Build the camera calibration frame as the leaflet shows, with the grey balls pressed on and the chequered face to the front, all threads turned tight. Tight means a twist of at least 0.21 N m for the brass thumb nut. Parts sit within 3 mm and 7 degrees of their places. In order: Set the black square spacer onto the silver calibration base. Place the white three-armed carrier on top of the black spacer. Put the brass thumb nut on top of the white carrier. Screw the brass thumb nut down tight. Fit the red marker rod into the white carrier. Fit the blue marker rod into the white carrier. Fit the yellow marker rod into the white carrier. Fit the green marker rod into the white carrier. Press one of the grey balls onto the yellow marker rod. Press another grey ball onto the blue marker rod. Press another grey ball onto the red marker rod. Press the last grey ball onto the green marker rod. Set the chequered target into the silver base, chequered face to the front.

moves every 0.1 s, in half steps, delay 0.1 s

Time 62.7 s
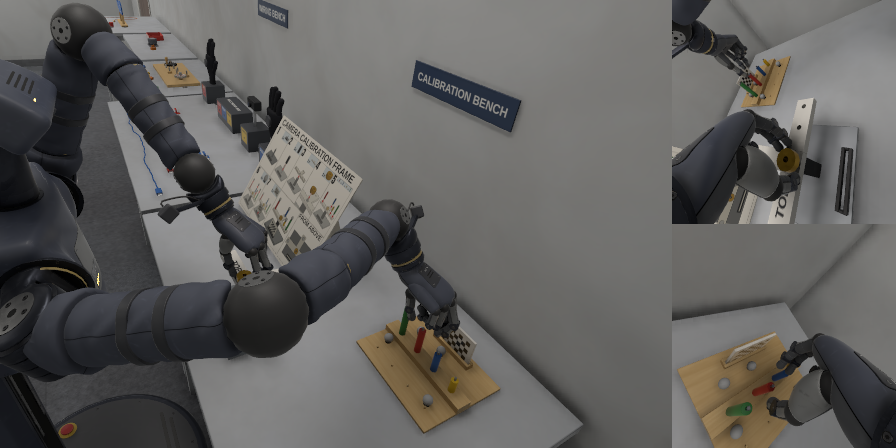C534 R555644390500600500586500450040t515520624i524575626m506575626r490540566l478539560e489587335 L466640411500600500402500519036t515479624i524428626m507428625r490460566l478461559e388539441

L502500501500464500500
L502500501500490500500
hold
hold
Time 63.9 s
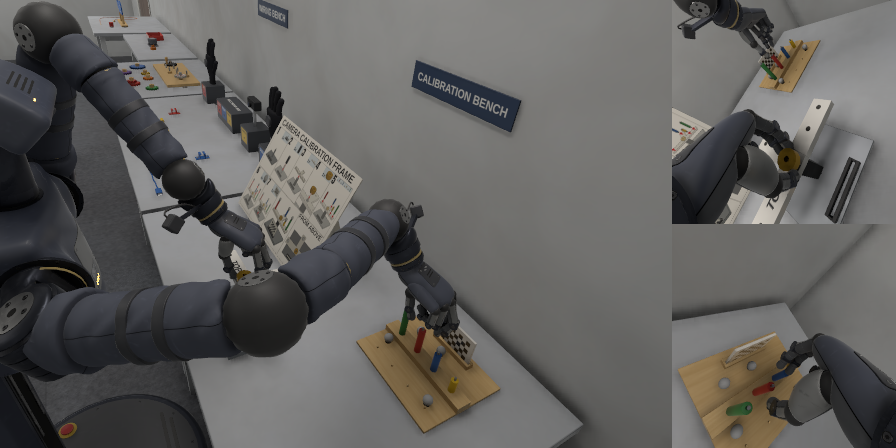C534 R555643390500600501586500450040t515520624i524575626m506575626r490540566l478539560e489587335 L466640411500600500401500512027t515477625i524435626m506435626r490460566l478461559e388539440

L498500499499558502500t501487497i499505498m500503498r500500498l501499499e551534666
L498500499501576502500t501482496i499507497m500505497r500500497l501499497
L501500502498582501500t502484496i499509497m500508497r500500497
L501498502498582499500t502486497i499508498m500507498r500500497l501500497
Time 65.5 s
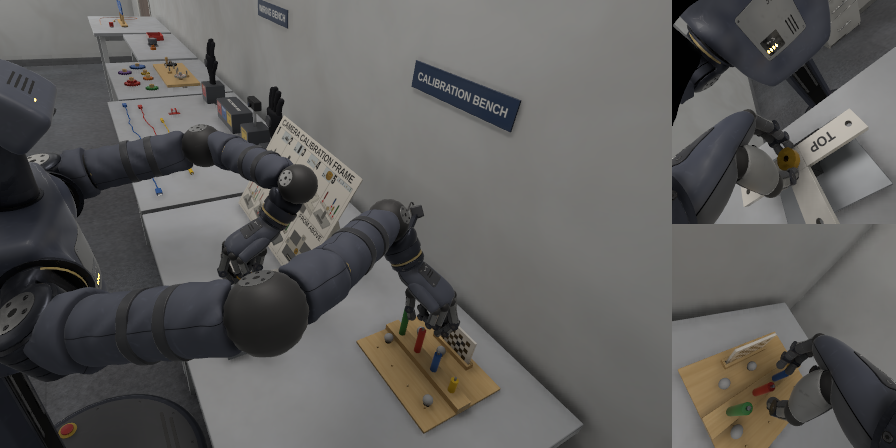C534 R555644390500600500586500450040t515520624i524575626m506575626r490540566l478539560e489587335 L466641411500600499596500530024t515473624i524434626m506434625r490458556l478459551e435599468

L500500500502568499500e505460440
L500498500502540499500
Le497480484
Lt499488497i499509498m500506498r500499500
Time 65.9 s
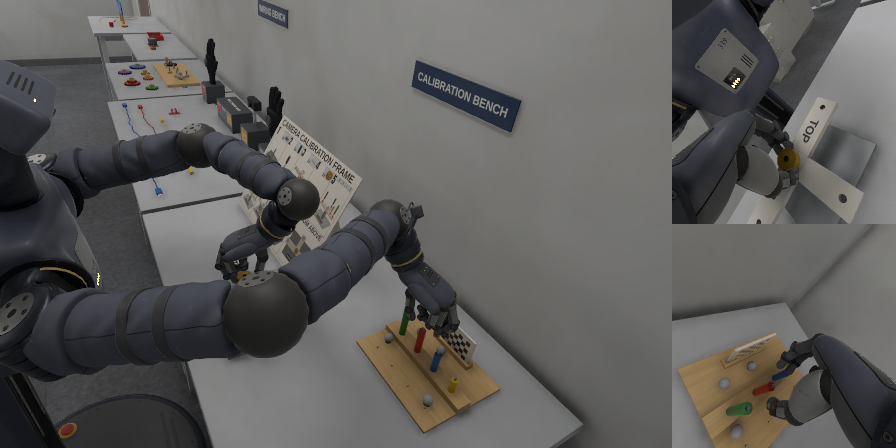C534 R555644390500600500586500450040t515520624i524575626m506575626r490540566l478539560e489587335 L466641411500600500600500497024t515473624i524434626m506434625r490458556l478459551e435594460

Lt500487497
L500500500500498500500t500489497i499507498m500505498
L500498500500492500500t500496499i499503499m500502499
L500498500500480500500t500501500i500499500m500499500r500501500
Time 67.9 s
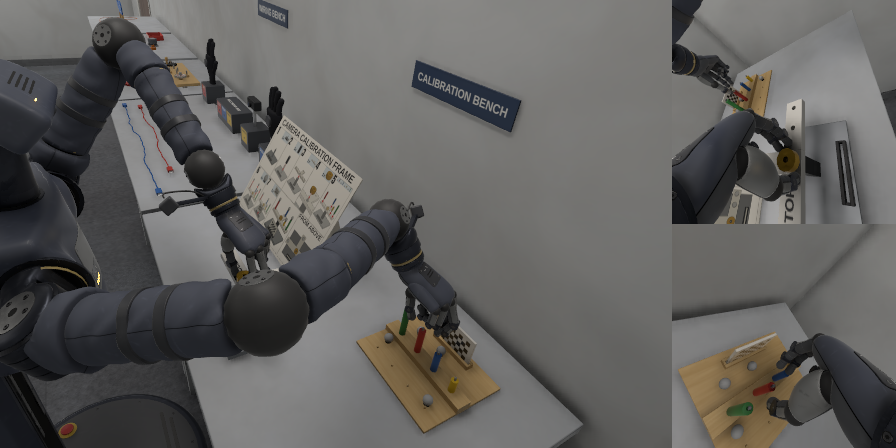C534 R555644390500600500586500450040t515520624i524575626m506575626r490540566l478539560e489587335 L466640411499600500409499542036t515479624i524428626m507428625r490460566l478461559e394543460

L502498501499410498500e449468329
L502498499499408498500e470494379
L500498500499434498500
L500500500500472500500
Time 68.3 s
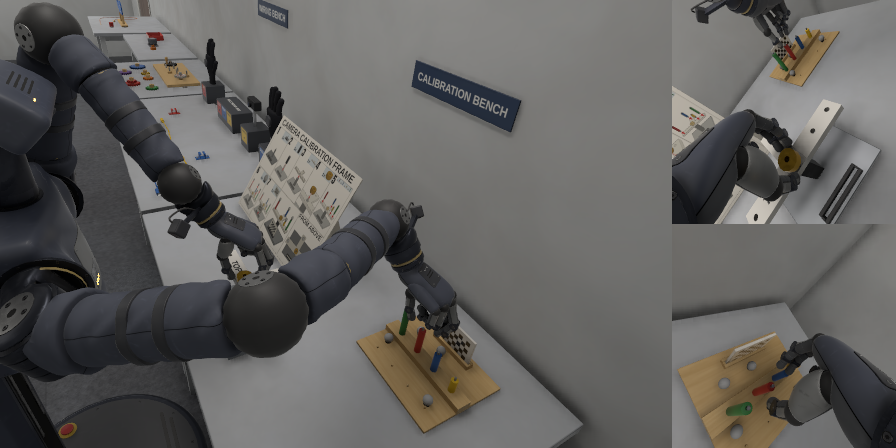C534 R555644390500600500586500450040t515520624i524575626m506575626r490540566l478539560e489587335 L466640411500600500401500483036t515479624i524428626m507428625r490460566l478461559e387539433

hold
L500500500498500501500
hold
hold
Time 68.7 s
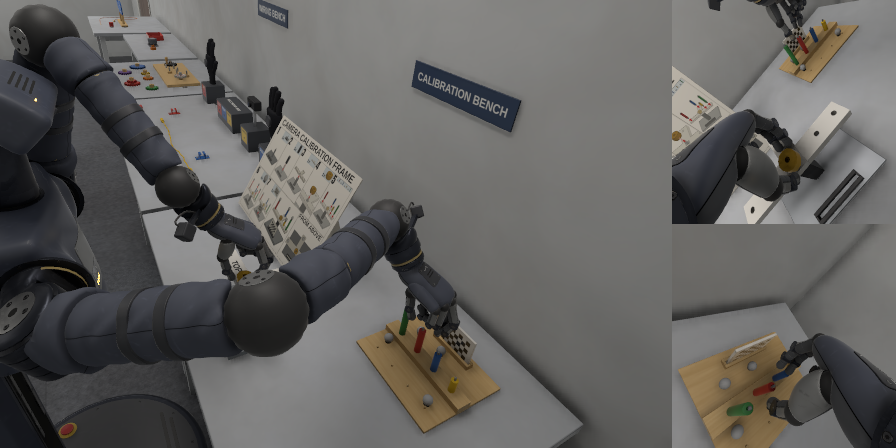C534 R555644390500600500586500450040t515520624i524575626m506575626r490540566l478539560e489587335 L466640411500600500402500480036t515479624i524428626m507428625r490460566l478461559e387539433

L500500500500502500500t500494500i500507500m500505500e505500511
L500500500500504500500t500490500e508500521
L498500501500508500500t500495500i499507499m500505500e509500522
L501500502500510500500t500501500i499505500m500505500e508500527
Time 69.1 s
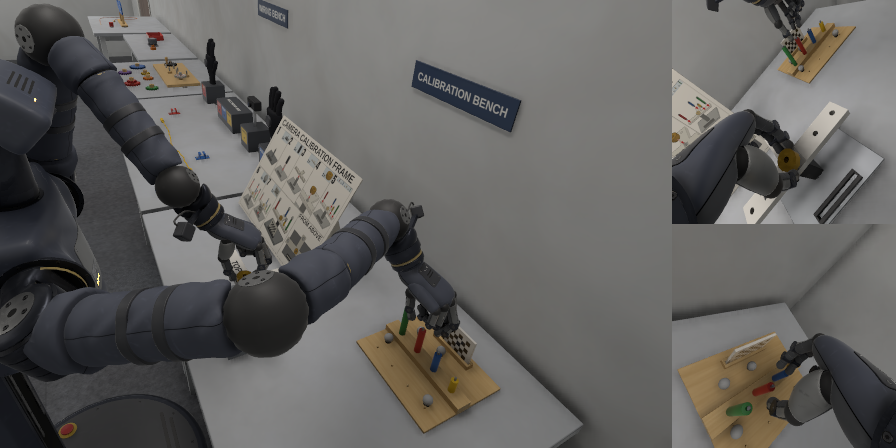C534 R555643390500600500586500450040t515520624i524575626m506575626r490540566l478539560e489587335 L466640411500600500401500483027t515475625i524434626m507433625r490460566l478461559e388539436

L501500502500520500500t500498500i500502500m499500500e513502544
L500500500500536500500t500491498i500504499m500502499r500500499e520506575
L498502501500562500500t501484496i499506498m500503498r500500497l501500497e542526640
L498500501500582500500t501484496i499508498m500505498e561566699
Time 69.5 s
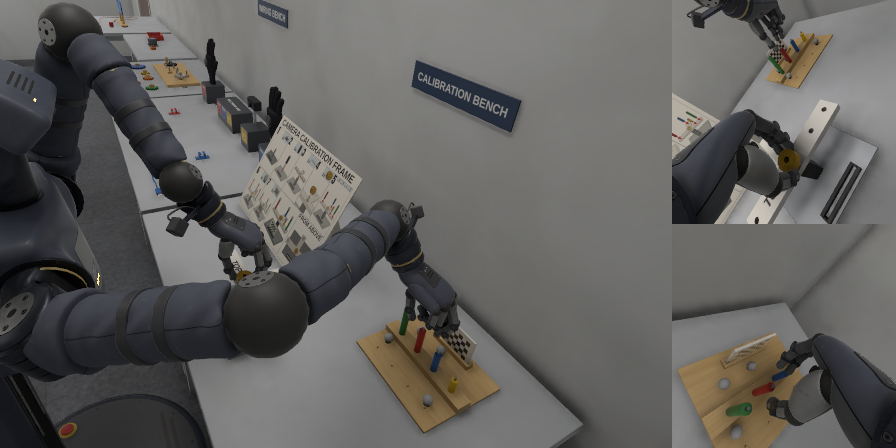C534 R555643390500600501586500450040t515520624i524575626m506575626r490540566l478539560e489587335 L466640411500600500401500511025t515474625i524435626m506433625r490460565l479461559e393541454

L501500502500586500500t501488497i499507498m500505498r500500497e567610712
L502500501500584500500r500500497l501500498e563644686
L502500499500582500500t501487497l501500498e560668647
L502500499500584500500t500485496i499508497r500500497l500500498e557678606
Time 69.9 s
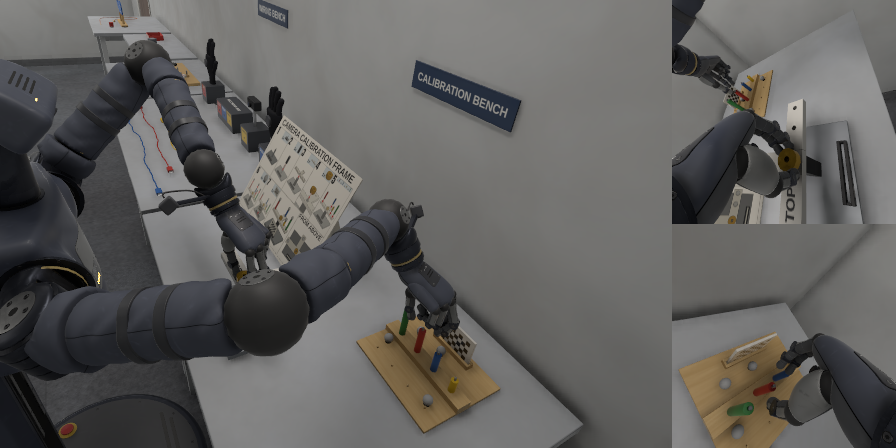C534 R555644390500600500586500450040t515520624i524575626m506575626r490540566l478539560e489587335 L466640411500600501426500567024t516474625i524435626m506434625r490460561l479461555e407570493

L501500502498586501500t500483495m500505498l500500498
L502500501498590501500i498509497r500499497l500500498
L502500499500594500500l500499498
L501500498500600500500t499486496i498512497m500506498
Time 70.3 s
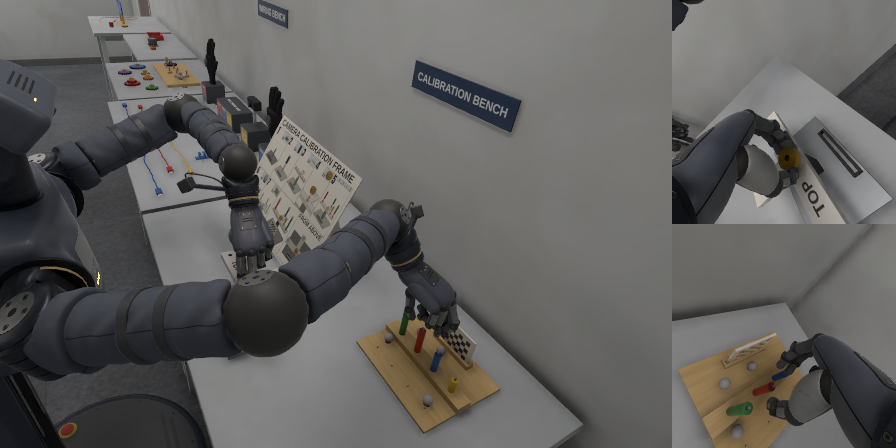C534 R555643390500600500586500450040t515520624i524575626m506575626r490540566l478539560e489587335 L466640412500600500481500598024t516472624i524433626m506434625r490460558l479460553e417597499

L501500498501604502500
L499500498501608502500r500499499l500499499e559530424
L499500498502608499500
L499500498502608499500e549478404
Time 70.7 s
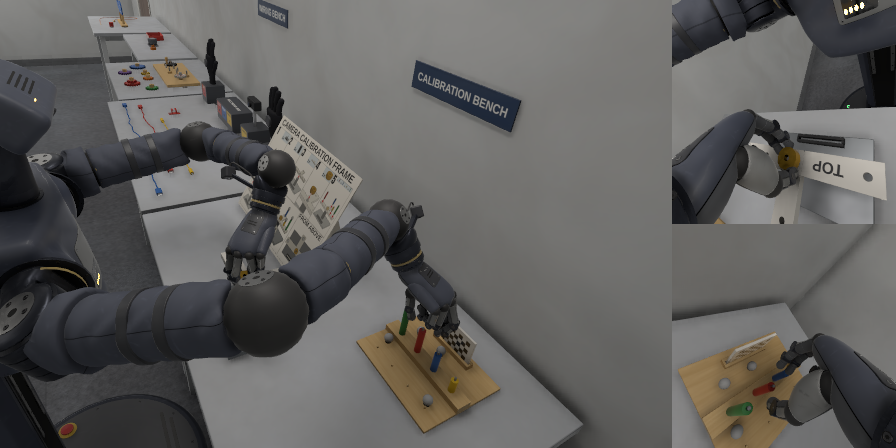C534 R555644390500600500586500450040t515520624i524575626m506575626r490540566l478539560e489587335 L466640412501600499555500584023t515472624i525434626m507433625r490459557l478459551e429606485

L499500498502608501500r499499499l500499499e537456401
L499500498502608499500e531452399
L499500498502608499500e522462404
L499500498502592499500e511454417
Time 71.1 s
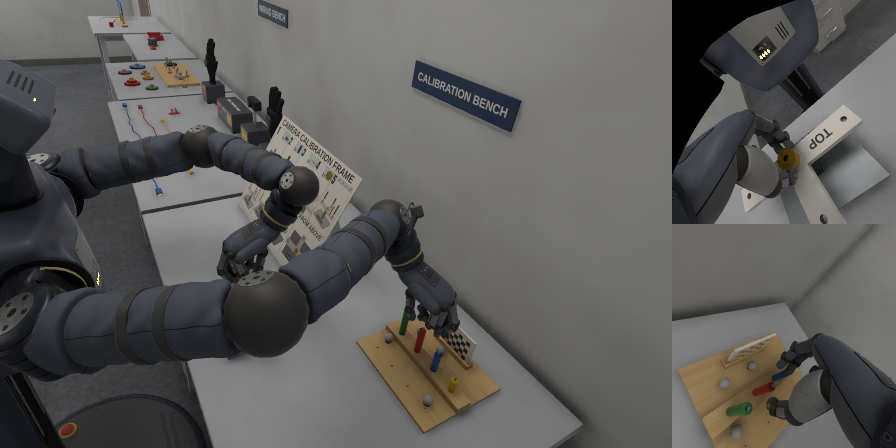C534 R555644390500600500586500450040t515520624i524575626m506575626r490540566l478539560e489587335 L466640411500600499598500520023t514472624i525434626m507433625r490458556l478458551e435598466

L499500498502572499500e497438434
L500498500502544499500e493450456
Lt502489498i498509498m499505499r500499500
L500500500500504500500t502490498i498508498m500504499
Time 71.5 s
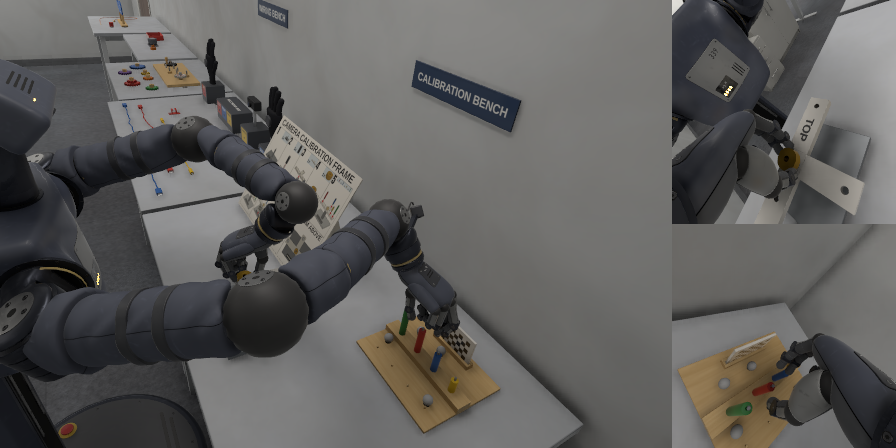C534 R555644390500600500586500450040t515520624i524575626m506575626r490540566l478539560e489587335 L466640411500600500599500485024t514473624i524434626m506434625r490458556l478458551e434589456

Lm500504499
Lt502490498i499507498
L500498500500492500500t501496499i500503499m500502499
L500498500500482500500t499500500i500499500m500499500e502514514
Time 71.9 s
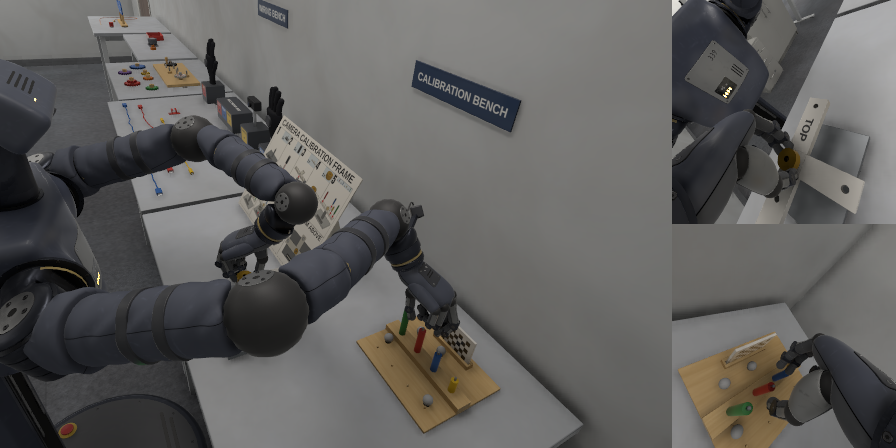C534 R555644390500600500586500450040t515520624i524575626m506575626r490540566l478539560e489587335 L466640411500600500599500487025t514473624i524434626m506434625r490457556l478458551e434589456

L500498500500462500500t500502500i500498500m500498500e503532532
L500498500500438500500t500503500i500497500m500497500
L500500500499416498500t501504500i500496500m500496500
L498500501499402498500i499495500m500496500r500501502l500501501e480518587
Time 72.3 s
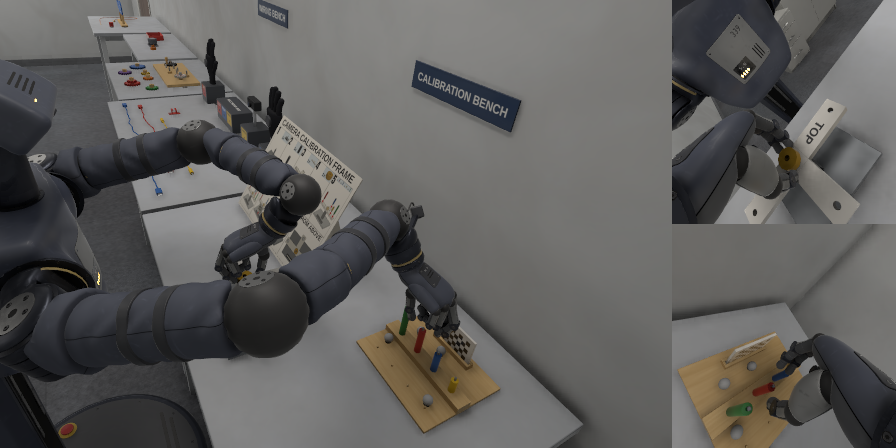C534 R555644390500600500586500450040t515520624i524575626m506575626r490540566l478539560e489587335 L466640411500600501596499529032t514477624i525430626m506430625r490457556l478458551e434593466

L498498501498396501500t501502500m500498500r500500504l501502505
L499498502498396501500i500499500r500501504l500502504e459496594
L500500500498396501500r500502506l501502504e448474586
L500500500500394500500l501501504
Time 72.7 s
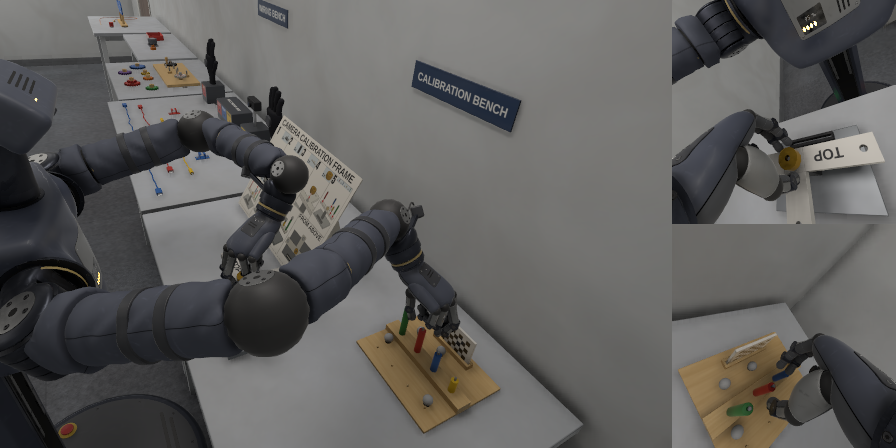C534 R555644390500600500586500450040t515520624i524575626m506575626r490540566l478539560e489587335 L466640411500600501549500587036t514478624i524427626m506428625r490459561l478461555e426593485

L498500501499394498500r500501505l501500504e436448565
L498498501499394498500r500500502
L498498501499396498500r500500502e429400515
L498500499499396498500l500500501e429368471
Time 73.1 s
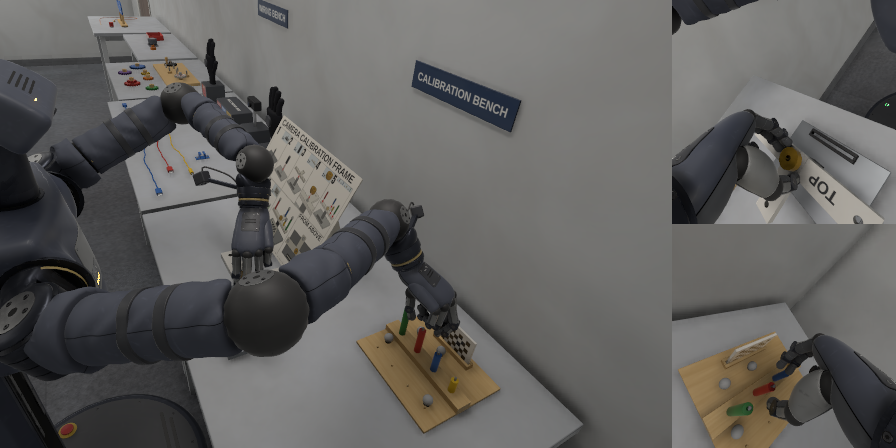C534 R555644390500600500586500450040t515520624i524575626m506575626r490540566l478539560e489587335 L466640411500600501474499597036t514478624i524428626m506428625r490460565l479461559e412578494

L497500497499400498500e427344417
L497500497498404501500
L499500498498408501500
L502498499500408500500
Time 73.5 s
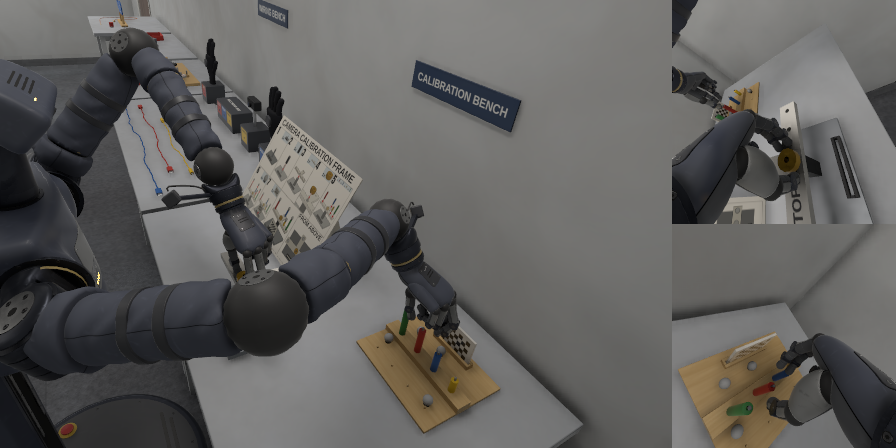C534 R555644390500600500586500450040t515520624i524575626m506575626r490540566l478539560e489587335 L466640411499600500417499556036t514478624i524428626m506428625r490460566l479461560e397547468

L501498502502406499500e428436277
L501498502501418498500e444476325
L500498500499452498500
L501500502
